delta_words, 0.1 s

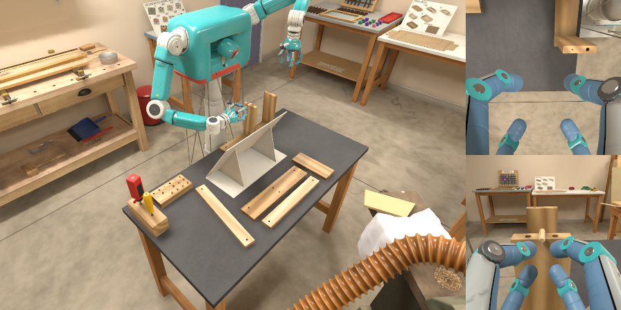R 60 813 1324, 71 -1 71, 50 72 -49, 22, tips 0 -18 123, 18 0 123, 0 17 123, -18 0 123. L 291 608 1436, -2 100 0, -100 -2 -1, 56, tips 0 35 123, 34 0 123, 0 -34 123, -34 0 123. Base. Camera 1033, 0 65 76, 100 -1 0

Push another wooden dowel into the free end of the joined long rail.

R right 1 down 1 away 1 tipaway 0 close 1t500500500i500500500m500499500r500500500 L right 0 close 1t500500500i500500500m500500500r500500500 B500500500
